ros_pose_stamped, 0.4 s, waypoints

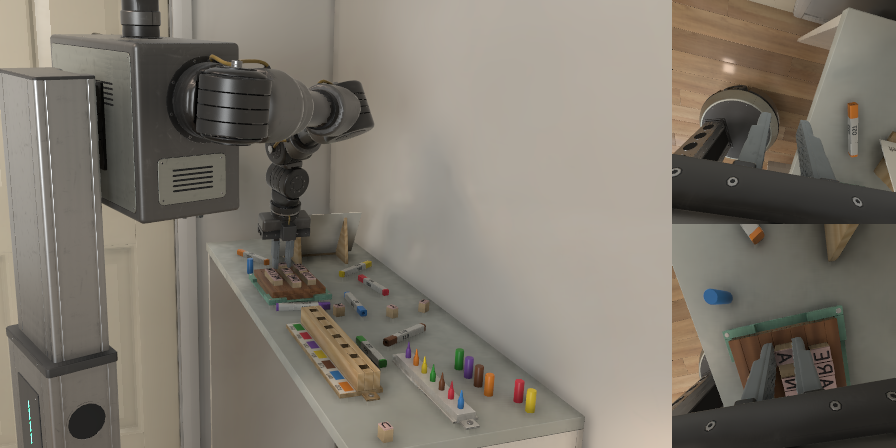R 453 169 44, 6 18 -98, 95 -32 0, 19. L 361 421 120, 0 0 -100, 95 -32 0, 29. Base. Camera -524 -1244 597, 60 75 -26, 78 -62 3
right_pose: {position: {x: 0.4533, y: 0.1691, z: 0.0442}, orientation: {x: -0.807, y: -0.583, z: -0.078, w: 0.056}}
right_gripper: {position: 0.0188}
left_pose: {position: {x: 0.3607, y: 0.4207, z: 0.1201}, orientation: {x: 0.812, y: 0.583, z: 0.000, w: 0.000}}
left_gripper: {position: 0.0288}
base: {forward: 0.0000, left: 0.0000, turn_left: 0.000}

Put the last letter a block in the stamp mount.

right_pose: {position: {x: 0.4532, y: 0.1695, z: 0.0392}, orientation: {x: -0.807, y: -0.583, z: -0.078, w: 0.056}}
right_gripper: {position: 0.0078}
left_pose: {position: {x: 0.3607, y: 0.4205, z: 0.1200}, orientation: {x: 0.812, y: 0.583, z: 0.000, w: 0.000}}
base: {forward: 0.0001, left: 0.0000, turn_left: 0.000}
